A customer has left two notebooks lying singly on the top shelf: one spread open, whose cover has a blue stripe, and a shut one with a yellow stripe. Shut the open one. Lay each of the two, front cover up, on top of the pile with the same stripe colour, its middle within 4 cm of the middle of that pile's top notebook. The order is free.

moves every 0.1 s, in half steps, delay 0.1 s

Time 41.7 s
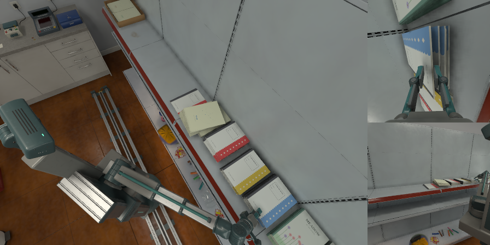C562 R601760249568560541443579478022e541732237

R454460471498500501529
R446434467497496497500
R441414464496494493540
R437406463494492490540
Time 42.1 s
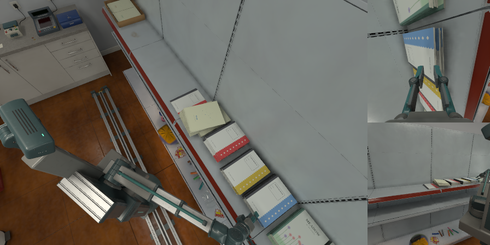C562 R593751244568561541444579476030e533724233

R441408464495492488540
R452424471494492490540
R464444478496492491540
R479466486
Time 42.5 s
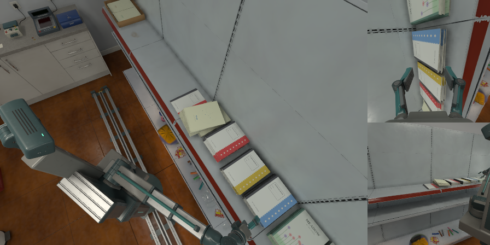C562 R585738239570558542449581471084e525714228

hold
hold
hold
hold
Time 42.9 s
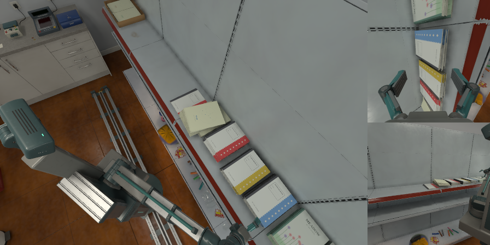C562 R583736239570557542451582470096e524713227

hold
hold
hold
hold
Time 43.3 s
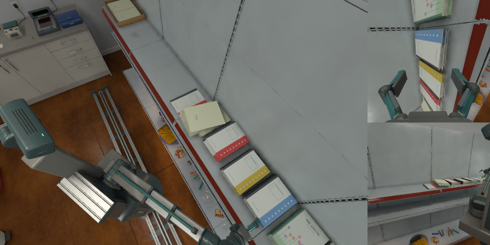C562 R583736239570557542451582471096e524713227

hold
hold
hold
hold
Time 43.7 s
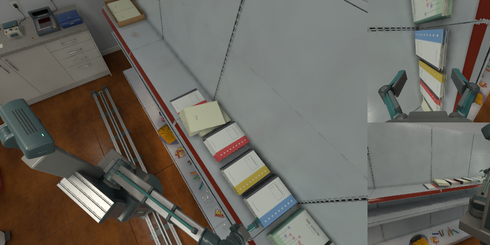C562 R583736239570557542451582471096e524713227

done
